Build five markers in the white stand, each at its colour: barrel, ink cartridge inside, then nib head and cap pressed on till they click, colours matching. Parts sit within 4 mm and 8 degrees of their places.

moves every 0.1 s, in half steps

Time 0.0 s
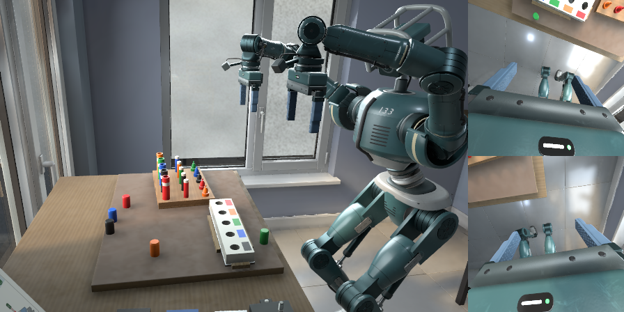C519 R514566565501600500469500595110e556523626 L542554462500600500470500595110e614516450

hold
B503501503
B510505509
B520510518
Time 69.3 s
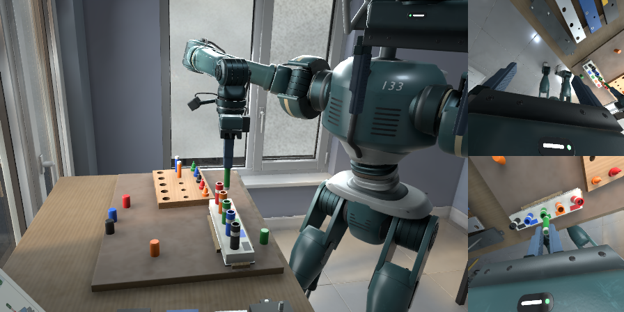C519 R500577449500600501491499600013e474519520 L551524354500600500428500570110e620486378

R507524485
R501516496
R500508500
hold
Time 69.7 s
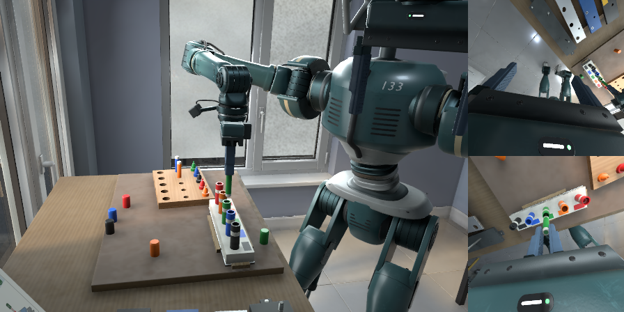C519 R500580448500600500491500600013e473521517 L551524354500600500428500570110e620486378

hold
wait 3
R497510500
R496522499
R496528499
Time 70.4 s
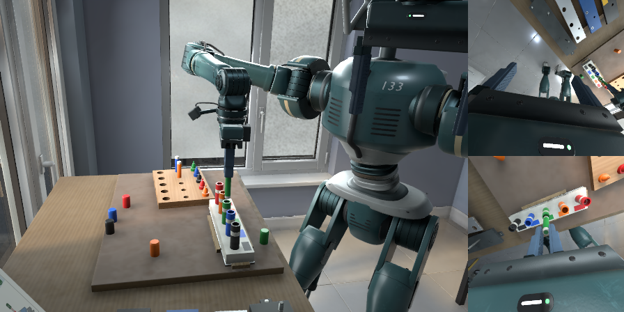C519 R500583448500600500491500600013e473522517 L551524354500600500428500570110e620486378

R498528499
R500530500
R502530501
R500530500
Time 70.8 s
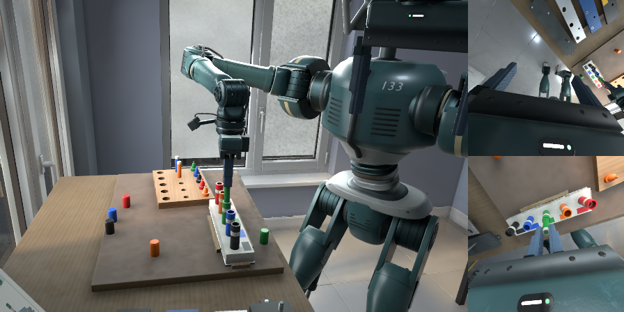C519 R500589448500600500491500600013e472524517 L551524354500600500428500570110e620486378

R500530500
R500534500
R500536500
R500532500
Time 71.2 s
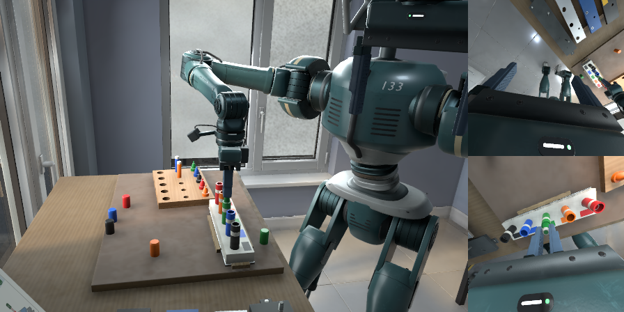C519 R500596448500600500491500600013e472528516 L551524354500600500428500570110e620486378

R500526500
R500514500
hold
hold
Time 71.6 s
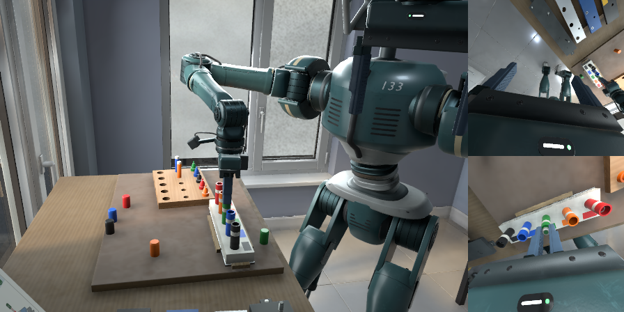C519 R500599448500600500491500600013e472529515 L551524354500600500428500570110e620486378

R500500500500500500516
hold
hold
hold
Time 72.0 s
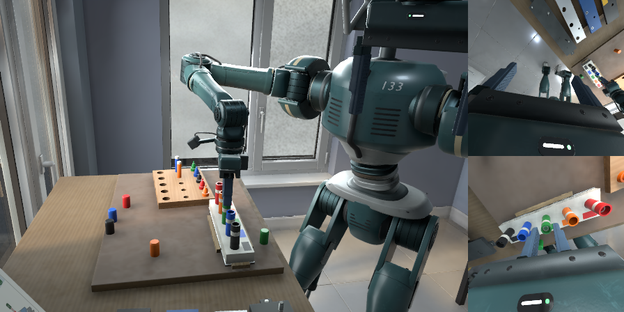C519 R500599448500600500491500600029e472529515 L551524354500600500428500570110e620486378

R499496502
R494480510e501484517
R488466524
R473472551
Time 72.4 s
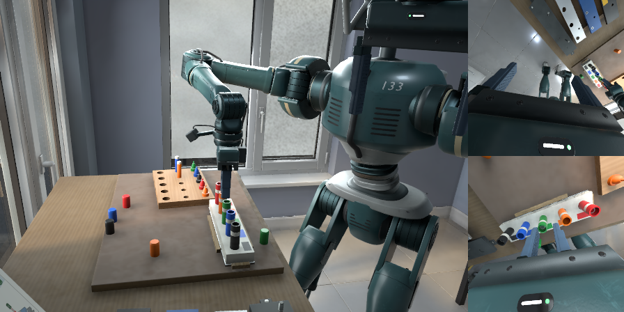C519 R498595451500600500491500600029e472527519 L551524354500600500428500570110e620486378

R457486576
R447496594
R445502603
R444504604
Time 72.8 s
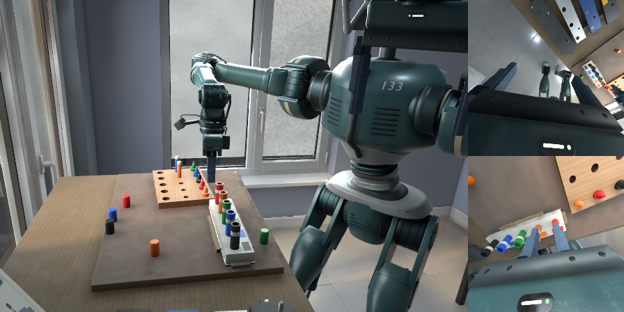C519 R487594471500600500491500600029e476530542 L551524354500600500428500570110e620486378

R444504604
R442504603
R444504604
R444504604
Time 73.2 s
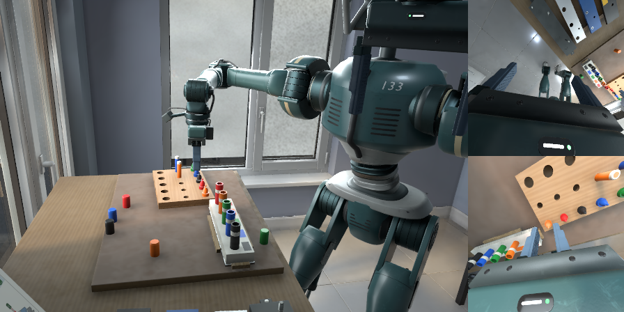C519 R475595492500600499491501600029e489537564 L551524354500600500428500570110e620486378

R444504604
R444504604e563530556
R446504601e556530545
R452508588502500501500e544522532
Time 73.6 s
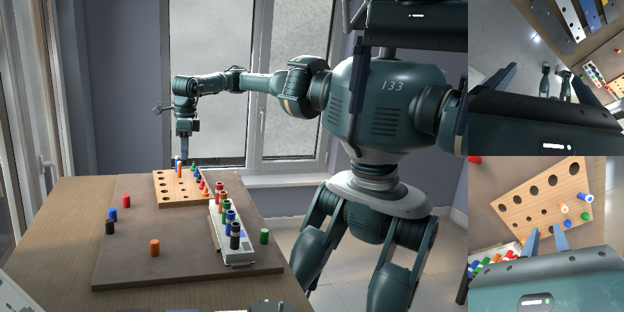C519 R464596513500600499491501600029e502543577 L551523354500600500428500570110e620486378

R461514572e532512521
R474522546
R486526522
R496522507
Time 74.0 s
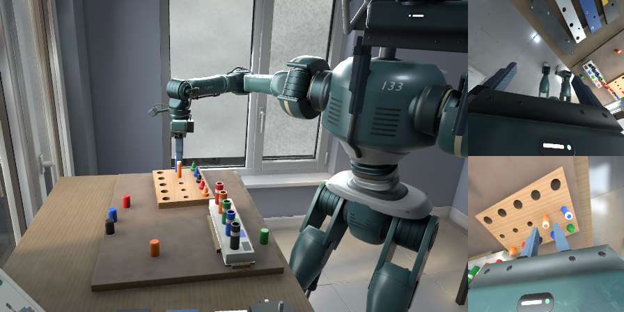C519 R459600521500600500491500600029e507545580 L551524354500600500428500570110e620486378

R499514502
hold
hold
hold
R500512497
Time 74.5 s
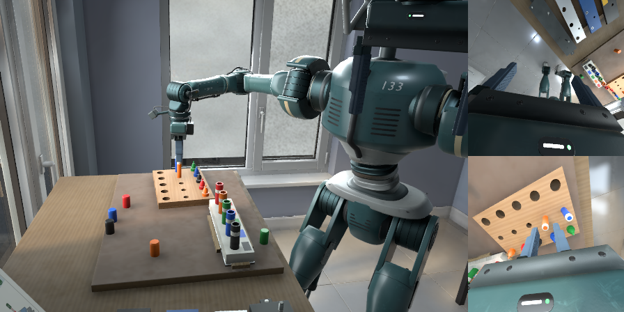C519 R459601522500600500491500600029e507545580 L551524354500600500428500570110e620486378

R498522499
R500522500
R500514500
hold
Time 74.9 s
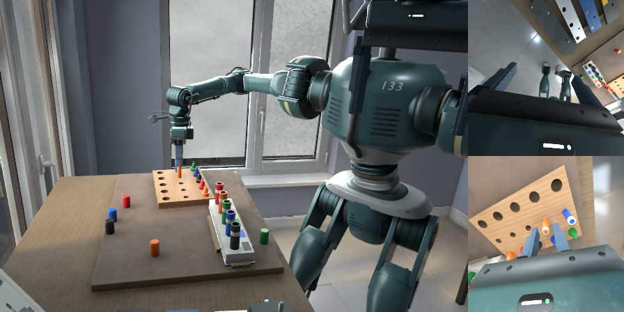C519 R459605521500600500491500600029e506544580 L551524354500600500428500570110e620486378

hold
hold
R500500500500500500481
hold
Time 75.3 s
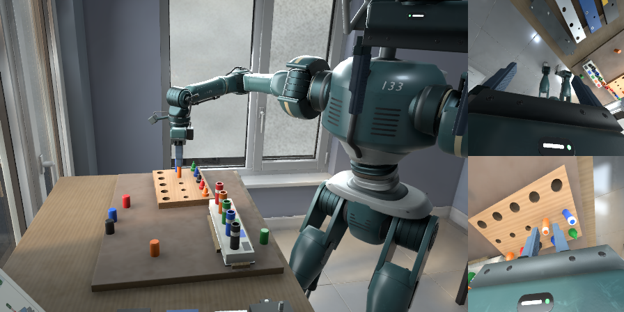C519 R459605521500600500491500600022e506544580 L551524354500600500428500570110e620486378

hold
hold
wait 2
R500488500500500500496
R500466500
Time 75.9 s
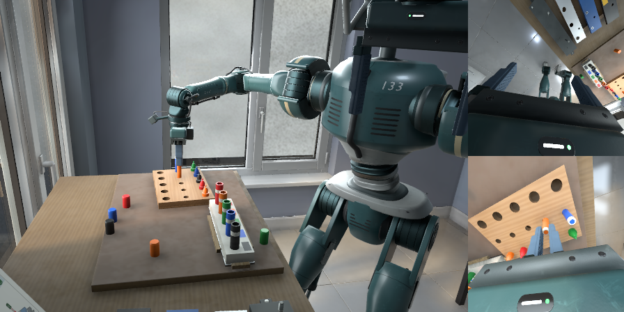C519 R459605521500600500491500600013e506544580 L551524354500600500428500570110e620486378

R502438494
R509418486e492504494
R521416465e480500486
R537430437e465490476
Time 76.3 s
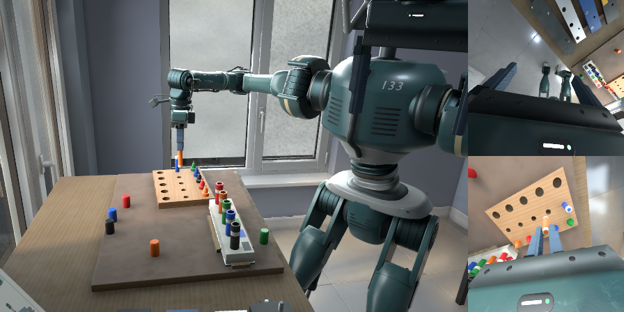C519 R461590518499600500491500600013e505544579 L551523354500600500428500570110e620486378

R552452416e455480467
R560470404e448476459
R562480401498500499500
R562484401
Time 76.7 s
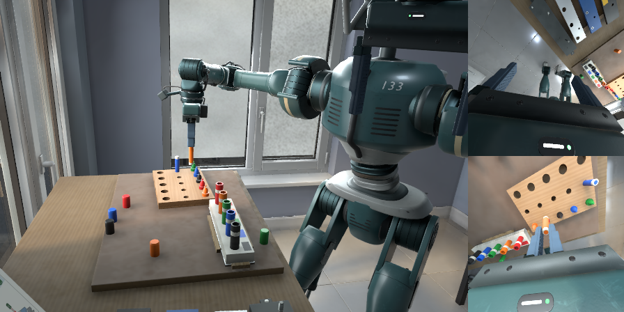C519 R473582500499600501491499600013e494539570 L551524354500600500428500570110e620486378

R562484401
R562482401
R562482398
R564482399
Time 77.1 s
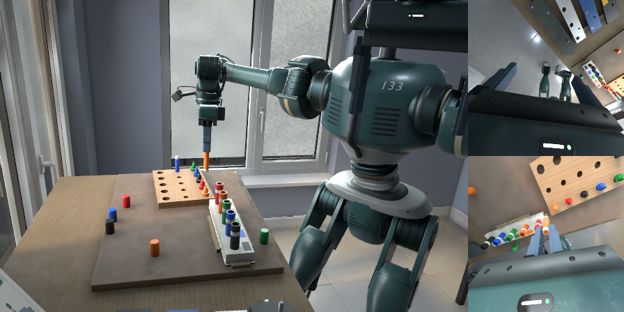C519 R486578479499600501491499600013e482531553 L551523354500600500428500570110e620486378

R558486405e459456403
R550494419e471462413
R536506441e483476433
R520520467
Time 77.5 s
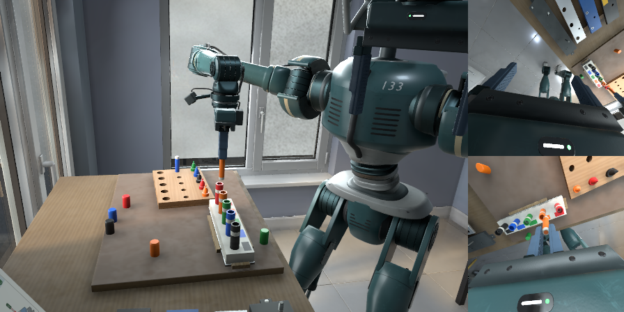C519 R496577463500600501491499600013e475523534 L551524354500600500428500570110e620486378

R507522485
R501516496
R500508500
hold
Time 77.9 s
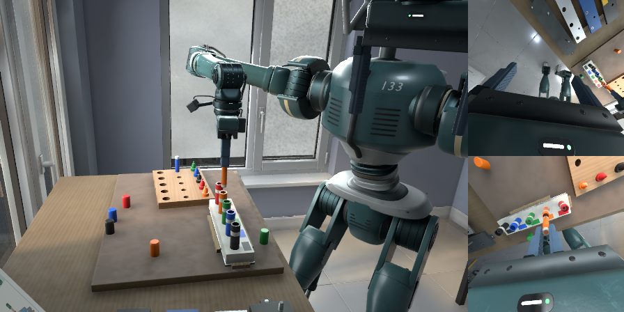C519 R497580461500600500491500600013e474524532 L551523354500600500428500570110e620486378

hold
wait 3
R500510500
R498522499
R497530500
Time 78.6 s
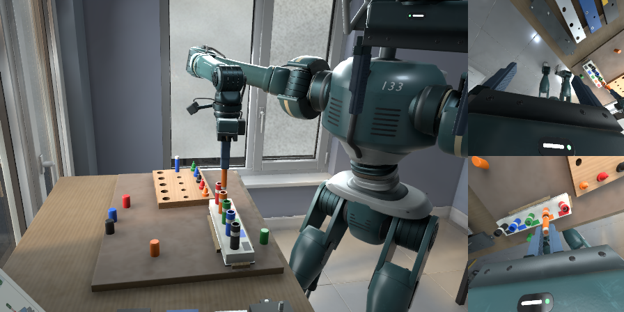C519 R497583461500600500491500600013e474525532 L551524354500600500428500570110e620486378

R499530502
R500530500
R500528500
R500528500
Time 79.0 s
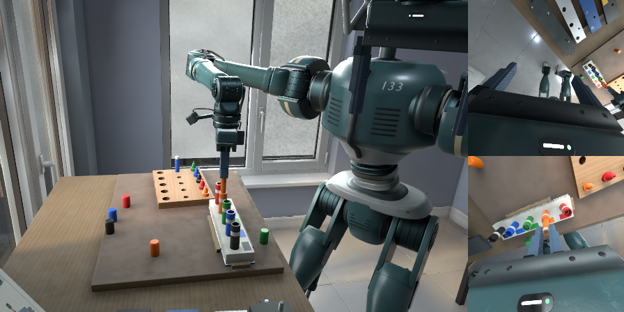C519 R497589461500600500491499600013e474528532 L551524354500600500428500570110e620486378

R500530500
R500534500
R500538500
R500532500
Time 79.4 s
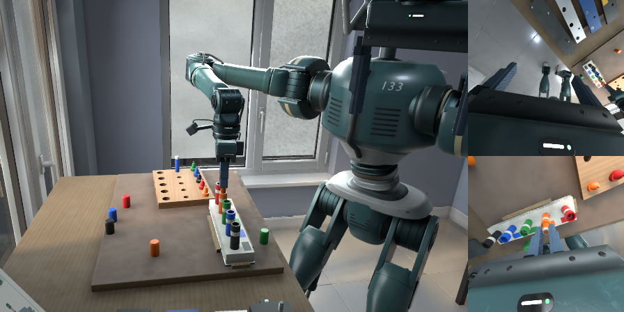C519 R497596461500600500491500600013e473530531 L551524354500600500428500570110e620486378

R500524500
R500512500
R500504500
hold
hold
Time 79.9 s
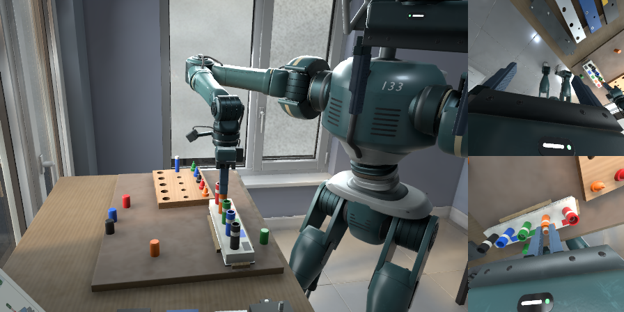C519 R497599461500600500491500600013e473532531 L551524354500600500428500570110e620486378

R500500500500500500516
hold
hold
hold
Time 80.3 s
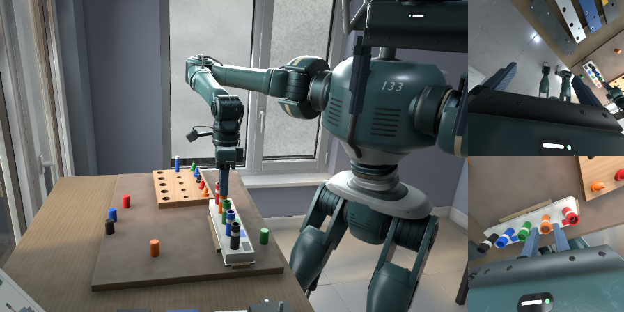C519 R497599461500600500491500600029e473532531 L551524354500600500428500570110e620486378

R498490506
R493472515
R479466535e513488550
R463478563
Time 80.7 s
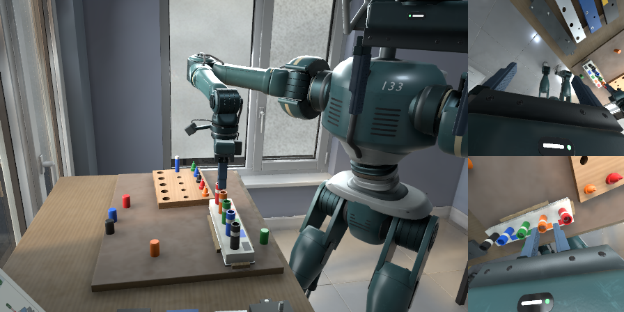C519 R495595464500600500491500600029e474530536 L551524354500600500428500570110e620486378

R451492587
R446500598
R444502601
R442504603
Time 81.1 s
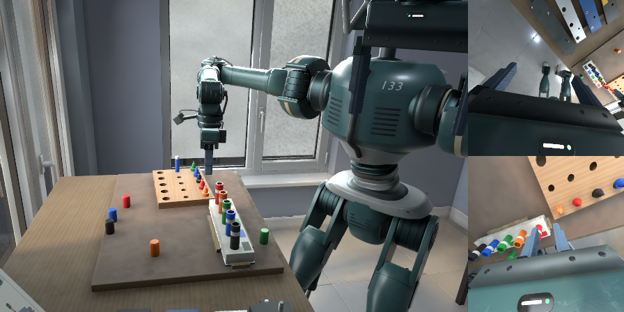C519 R484594483500600500491500600029e485535558 L551524354500600500428500570110e620486378

R441504602
R442504603
R442504603e568530559
R442504603e563528550
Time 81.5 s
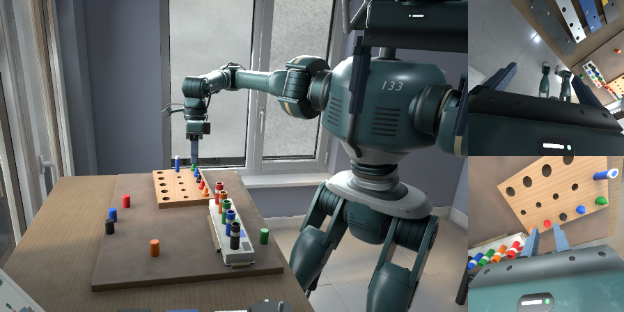C519 R472595505500600499491501600029e500541575 L551524354500600500428500570110e620486378

R442504600e554524538
R444504601e545516527
R447506594e537514521
R455512582
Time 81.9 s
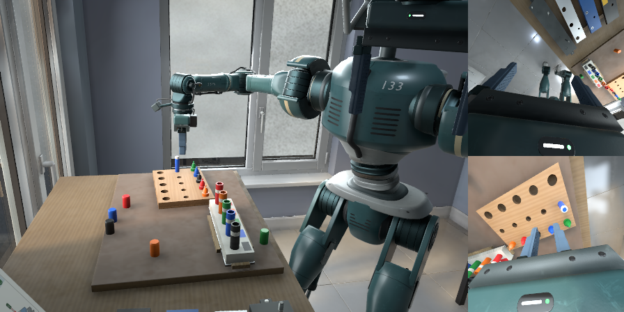C519 R460596525500600499491501600029e510545582 L551523354500600500428500570110e620486378

R467518558
R481524531
R493524512
R497518503
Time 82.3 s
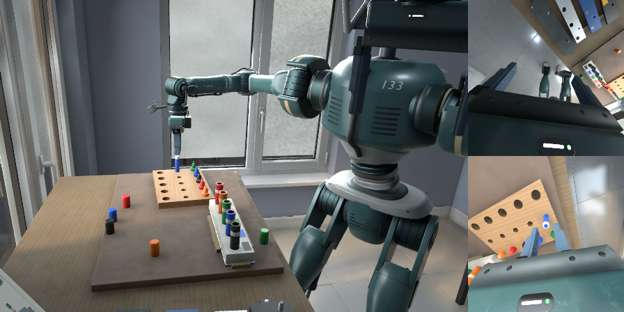C519 R456600533500600499491501600029e512546583 L551524354500600500428500570110e620486378

R499508502502500501500
R500502500
hold
hold
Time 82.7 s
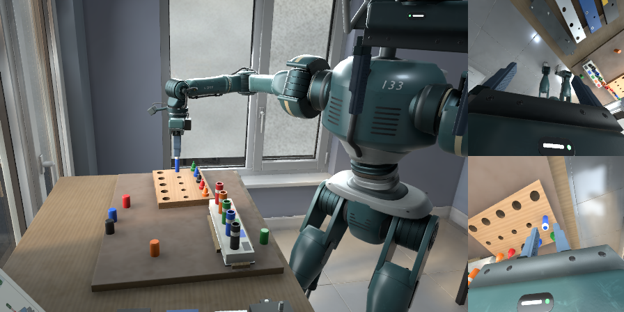C519 R455601533500600500491500600029e512545583 L551524354500600500428500570110e620486378

hold
R500512497
R500522497
R498520499
R498512499
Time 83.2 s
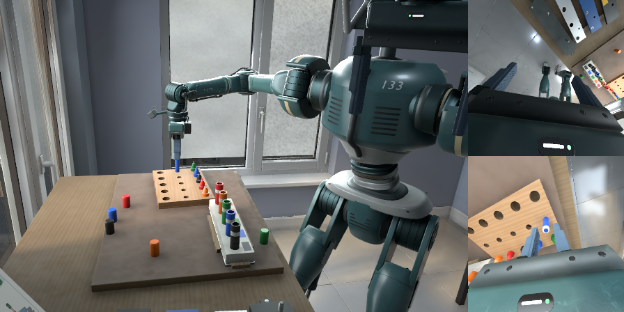C519 R455604533500600500491500600029e512545583 L551524354500600500428500570110e620486378

hold
R500502500
hold
hold
R500500500500500500481
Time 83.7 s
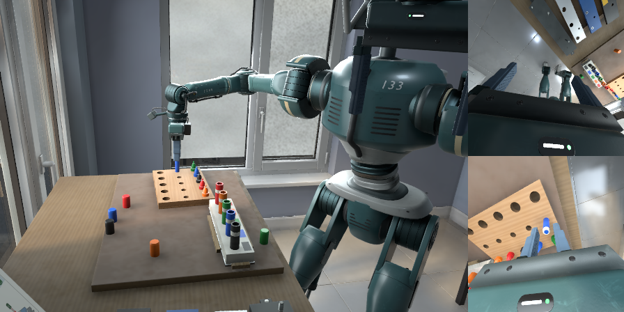C519 R455605533500600500491500600029e512545583 L551524354500600500428500570110e620486378

hold
hold
hold
hold
hold
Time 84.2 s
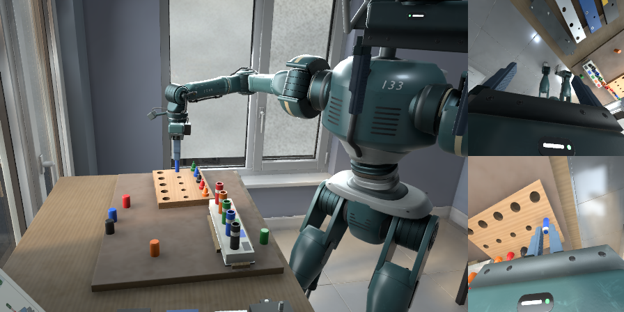C519 R455605533500600500491500600013e512545583 L551524354500600500428500570110e620486378

R500486500500500500496
R500464500
R502440494e498506499
R507418485e491504495
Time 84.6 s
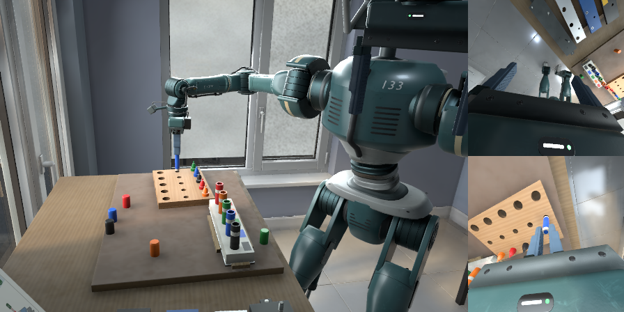C519 R455598533499600500491500600013e512545583 L551524354500600500428500570110e620486378

R518418463e481500489
R534436432e465492479
R544458407
R548476396
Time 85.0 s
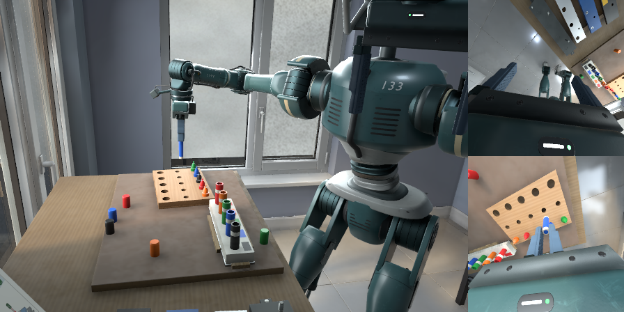C519 R462584520499600500491499600013e506544579 L551523354500600500428500570110e620486378

R550486393
R550488393
R550490393
R552490392
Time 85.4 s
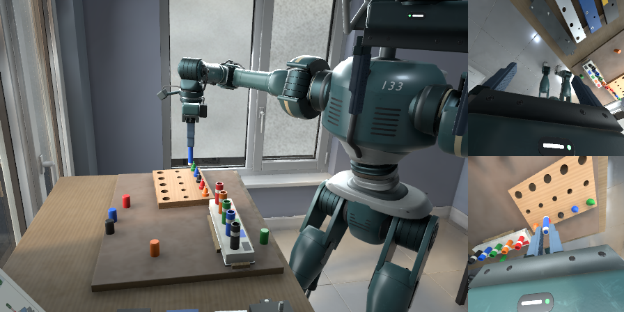C519 R472582498499600501491499600013e493538569 L551524354500600500428500570110e620486378

R552490392
R550488393
R552488395497500497500e446464405
R552488395e454458399
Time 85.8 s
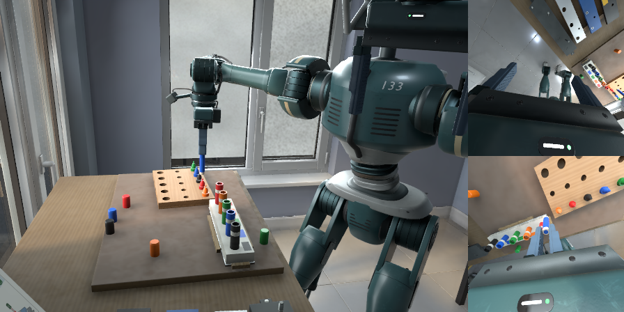C519 R483579476500600501491499600013e480531550 L551523354500600500428500570110e620486378

R550488393497500500500e461460394
R550488393e470466381
R550488393e478470383
R552490395e489472379
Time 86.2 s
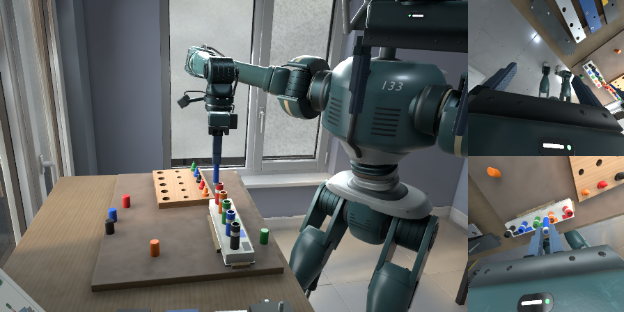C519 R494577454500600501491499600013e473524526 L551524354500600500428500570110e620486378

R548492402e499480387
R542498415e504486404
R530510439e507496430
R517520464e504504461
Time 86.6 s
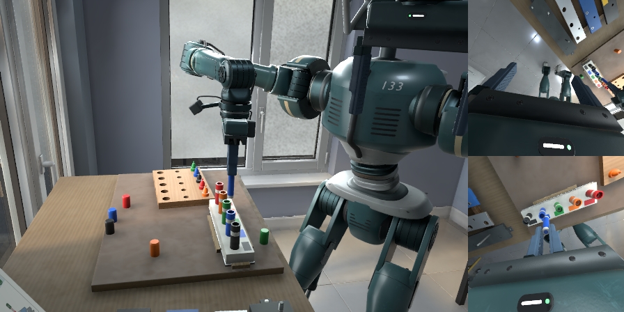C519 R502577436500600501491499600013e474520506 L551524354500600500428500570110e620486378

R506522484e500508484
R501516496
R500510500
hold
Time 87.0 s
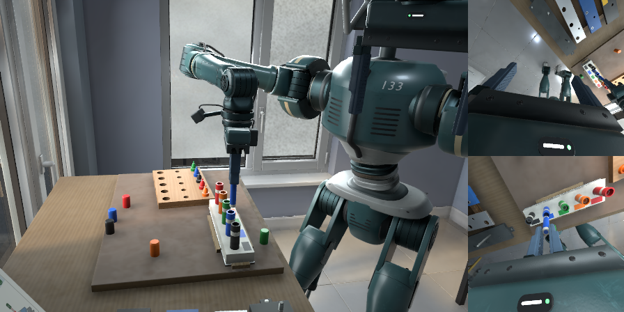C519 R503580434500600500491500600013e474522503 L551523354500600500428500570110e620486378

hold
hold
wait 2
R497504500
R494508500
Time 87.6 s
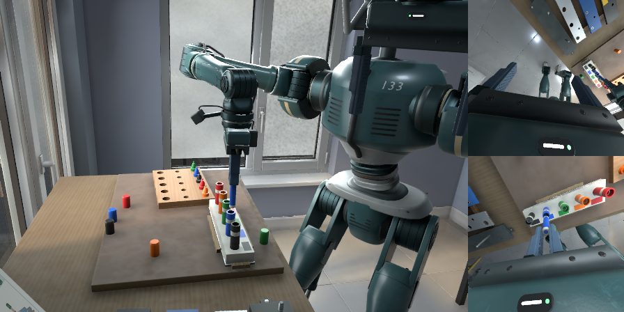C519 R503581435500600500491500600013e474522504 L551524354500600500428500570110e620486378

R494512500
R497514500
R500520500
R502524501
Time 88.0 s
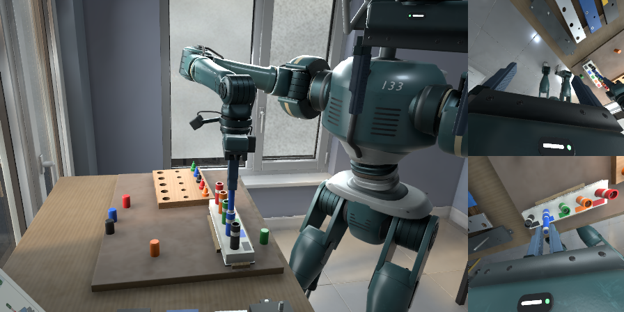C519 R502585435500600500491500600013e473523504 L551524354500600500428500570110e620486378

R502528501
R500530500
R500530500
R498530499
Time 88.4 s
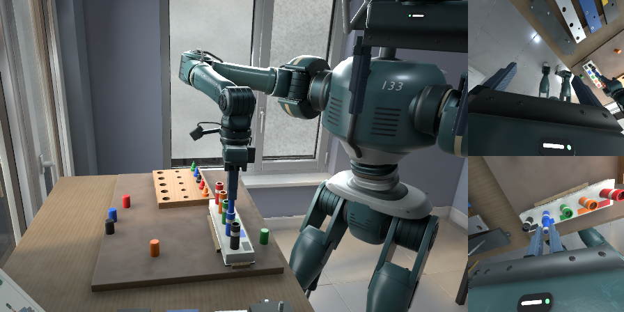C519 R502591435500600500491500600013e473526503 L551524354500600500428500570110e620486378

R500534500
R500536500
R501534498
R500528500
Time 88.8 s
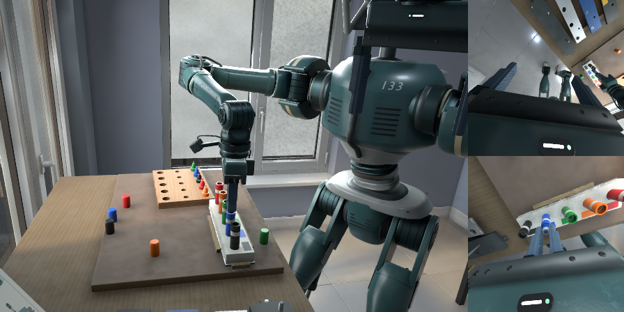C519 R503598435500600500491500600013e473530502 L551524354500600500428500570110e620486378

R500516500
hold
hold
hold
R500500500500500500522
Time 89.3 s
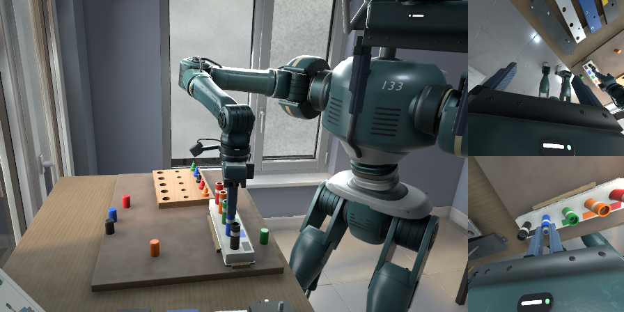C519 R503599435500600500491500600013e473531502 L551524354500600500428500570110e620486378

hold
hold
hold
hold
